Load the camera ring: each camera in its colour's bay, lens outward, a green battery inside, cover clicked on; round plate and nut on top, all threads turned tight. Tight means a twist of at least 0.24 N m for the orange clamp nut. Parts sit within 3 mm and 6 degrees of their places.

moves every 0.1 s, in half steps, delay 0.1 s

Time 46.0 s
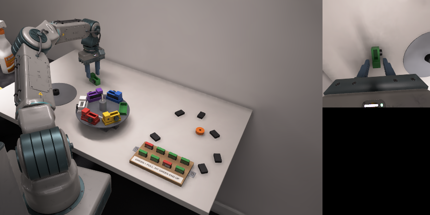C538 R435685539501600499431500428039e407609458

R500506500
hold
hold
R500498500500500500475
hold
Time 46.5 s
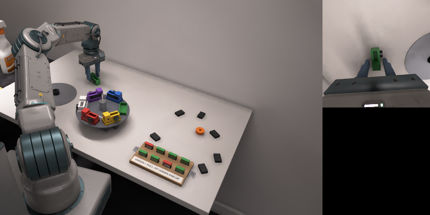C538 R435686539501600500431500428035e407609458

hold
hold
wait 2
R502482497
R506464490500496500500
R518446471502478501500e488456478
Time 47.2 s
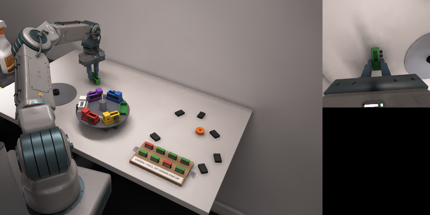C538 R436682538501600500432500426024e407607457

R531442451502454501500
R544438431502434501500
R552438415502420501500
R557440406501416503500
R560444403499414502500e520406442
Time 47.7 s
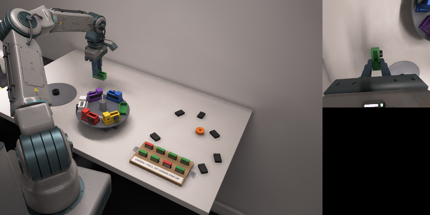C538 R446668521499600501481501402024e406585446

R562450402499414502500
R562454399500414500500
R563458398500414500500
R564462396497414501500
R566468397497414501500e554432435
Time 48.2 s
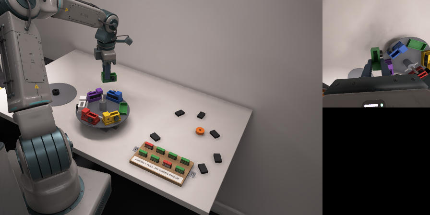C538 R462656493497600498559500419024e416563429

R567472395497414501500e556438431
R566486393498414499500e557446432
R566502397498414499500e556456438
R554528418498416499500
R539548442498420499500
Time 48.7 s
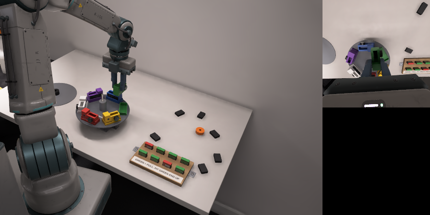C538 R476656470499600496596500473024e430551414

R520550468497438498500
R509538487498460499500
R502522497500480500500
R500512500
R502504501
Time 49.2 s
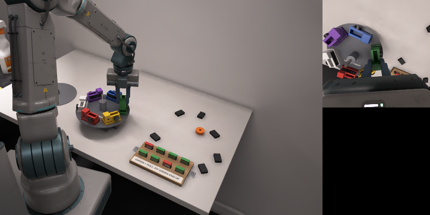C538 R479664465500600495600500506024e433551416

hold
hold
R500500500
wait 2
R500502500
R501504498499500497500
R501506498
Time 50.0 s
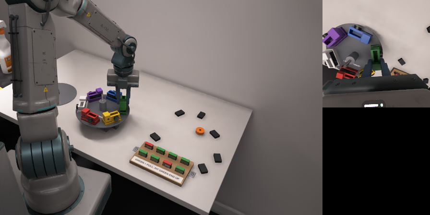C538 R479665465501600495600500506024e433552416

R500506500
R499506502
R498508503502500501500
R497512501506500502500
R499516497511500502500
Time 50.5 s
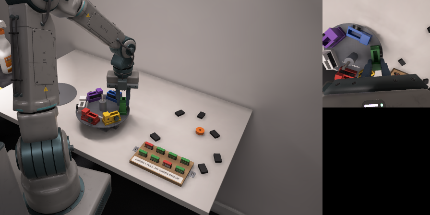C538 R479667466501600495600499506024e433552417

R501514498
R501510498
hold
hold
hold
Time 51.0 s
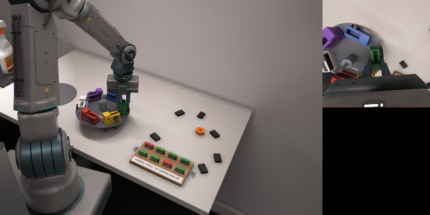C538 R479670465501600499600499506024e434552417

hold
R500500500500500500512
hold
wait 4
R500482500
R502464497
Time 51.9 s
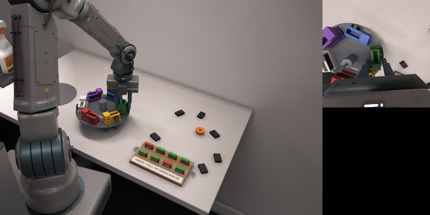C538 R479669465501600499600499506036e434552416

R511448479
R524448456500496500500
R539466428500478500500
R552492407500456500490
R558518397500440500500
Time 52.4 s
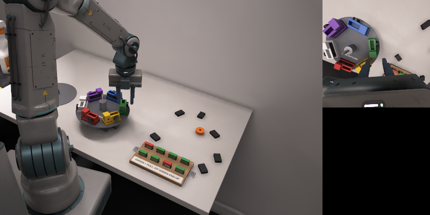C538 R484659455501600500599499516033e440545401

R557532399500432500500
R552544403500430500500
R549554408500430500500
R542560423500430500500
R533560441498432499500
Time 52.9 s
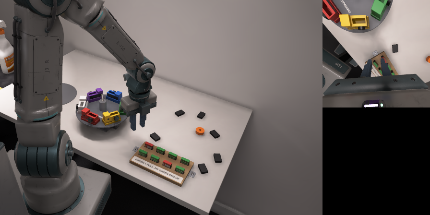C538 R497669430500600500574500568026e449545398

R521550464499444497500
R512538481501460498500
R504522493500480500500
R502512497
hold
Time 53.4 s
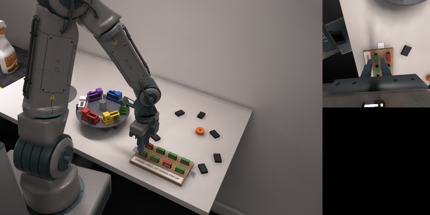C538 R501679423500600500545500589026e455547404

R500502500
hold
hold
hold
R500514500
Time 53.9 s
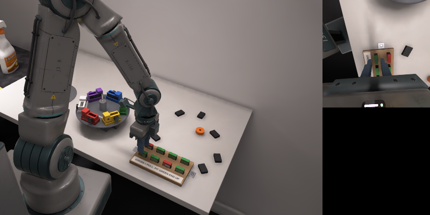C538 R501680423500600499545500589026e455548404

R501528498501498498500
R501528498
R501516498500500500500
R500506500e499504513
hold
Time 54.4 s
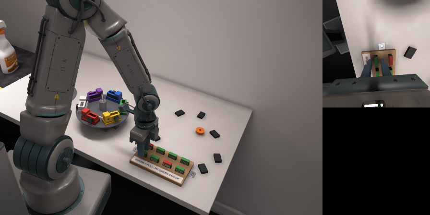C538 R501684422500600500545500589026e458550408

hold
R500500500500500500475
R500500500
hold
hold
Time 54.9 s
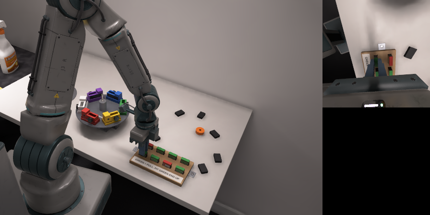C538 R501685423500600500545500589009e458550409

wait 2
R500482500
R498462499
R491436504
R479422510
R458416521496500500500
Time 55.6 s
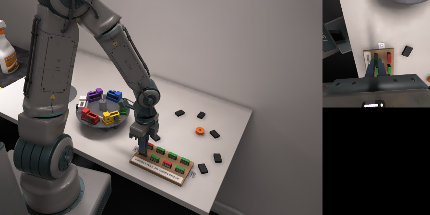C538 R499673424500600500545500589009e451545398

R437420531494500498500
R422432540494500498500
R412444546494500498500
R407456550493500500500
R403464552493500500500
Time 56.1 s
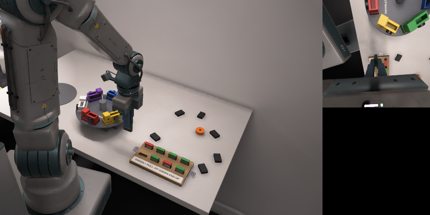C538 R480657434502600495544504590009e446541378

R400474553494502498500
R401484551496502500500
R408498548494500501500
R421510542494500501500
R447522528494500498500
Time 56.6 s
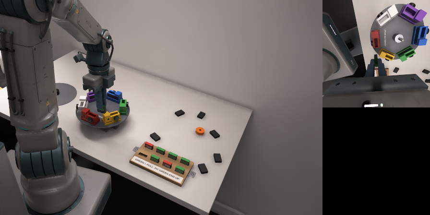C538 R459654446503599490545508589009e442542384

R473524513494500498500
R491520504
R499512502
hold
R500502500
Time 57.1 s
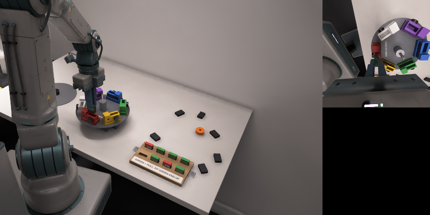C538 R453658449504599487545510589009e439543390

hold
R500500500
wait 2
R500508500503500499500
R500516500507500497500
R500518500
R499512502
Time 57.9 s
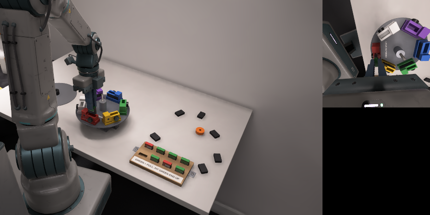C538 R453660449505599489545507589009e439543391

R499508502502500501500
R499506502506500502500
R501508498517500504500
R502512497525500506500
R502510497520500506500
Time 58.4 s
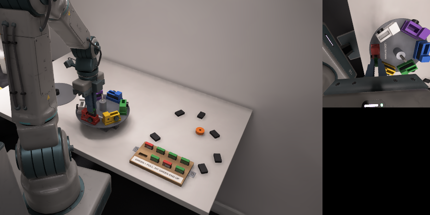C538 R453663449503600499545499589009e440542387

R501506498
hold
hold
hold
R500510500
R501520498
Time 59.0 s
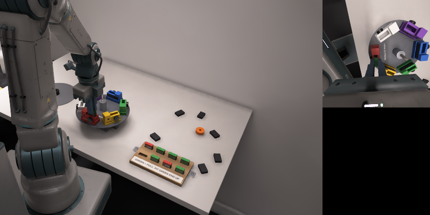C538 R453664449502600503545496589009e441542386

R501528498
R501530498
R500528500
R501528498
R500530500
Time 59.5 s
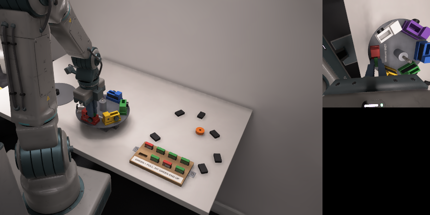C538 R453667449502600504545496589009e440542390

R500528500
R501520498
R501510498
R501504498
R501500498498500499512
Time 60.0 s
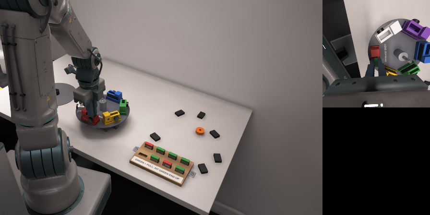C538 R453667449502600504545496589012e440543389

R501498498
hold
hold
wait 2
R501484498
R509468496
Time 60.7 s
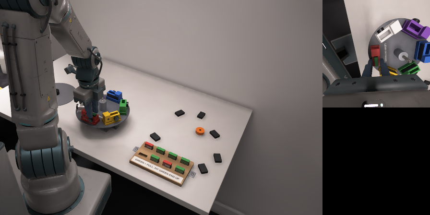C538 R453667448502600503545496589021e440542388

R536460488
R568468479499500502504
R594482472
R609496467
R614508463498500499500
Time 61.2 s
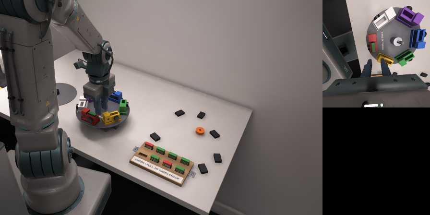C538 R468659444501600503545497589025e444542381

R615516464
R614524466498500499500
R611532467e512514581
R610540466497500501500e522522592
R606546468e538528593
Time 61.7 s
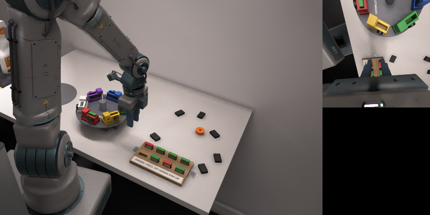C538 R496665434500600501545498589025e448544396

R597552471
R579554477
R553552484
R530542491
R511524498
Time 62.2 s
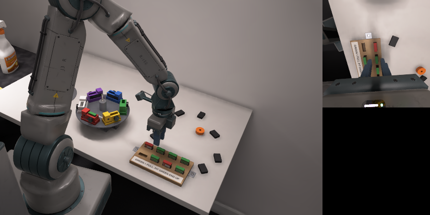C538 R516679427500600500545500589025e461552412

R503508499
R500500500500500500500
R498500499
hold
R500508500
R501522498498500499500
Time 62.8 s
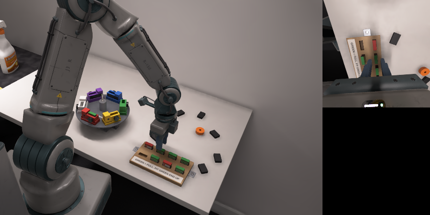C538 R516680427500600500545500589025e463553413

R501528498
R500522500
R500510500
hold
hold
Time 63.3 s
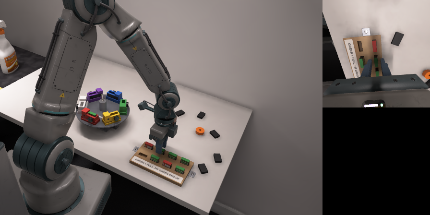C538 R516684427500600499545500589025e465555415

R500500500500500500475
hold
hold
hold
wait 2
R500482500
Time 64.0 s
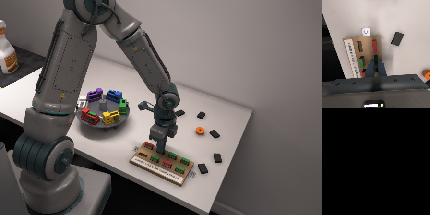C538 R516684427500600499545500589009e465555415

R497464501
R489440510
R476428523500504500500e444472465
R458424547501522498500
R442430565500540496500
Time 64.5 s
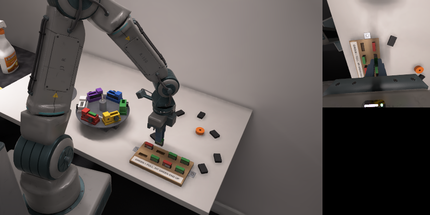C538 R512670432501600500550499587009e454549408

R434438574502552494500
R430444576502554494500
R426452579500554496500
R426460583499554494500e449502505
R424470586499556494500e444510524
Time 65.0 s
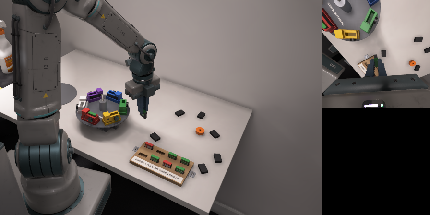C538 R495657452507600499583495556009e440546403

R422480585500556493500e440516538
R427492577498554492500
R439506566497552493500
R460518544498544496500
R479522522499534497500
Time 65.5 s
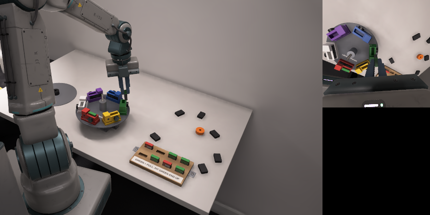C538 R479655470512599493598489515009e426552414

R493518507500520500500
R498512503500508500500
hold
R500502500
hold
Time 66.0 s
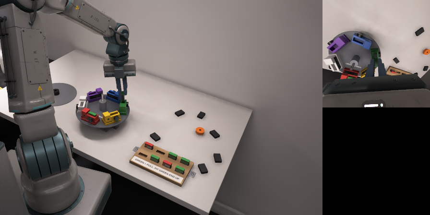C538 R478658471512599492599489506009e424554418

hold
R501508498500498496500
R501516498500498493500
R498516499500498493500
R499512502
R499508502502500501500
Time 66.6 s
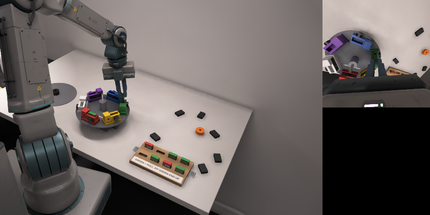C538 R478661471516598492599485507009e422554419

R499508502502500504500
R503510499509500513500
R505512496515500521500
R505508496513502517500
R503502499
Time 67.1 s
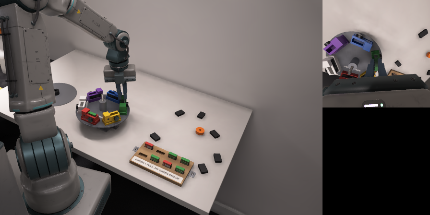C538 R478664471506600499600494506009e429553417

hold
hold
hold
hold
R500508500
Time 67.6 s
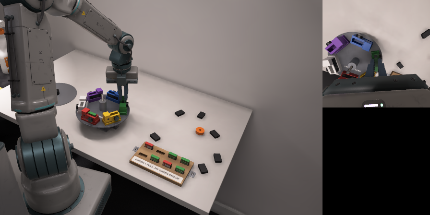C538 R478664471505600499600495505009e429553417

R501518498
R501526498
R500526500
R500524500
R498528499
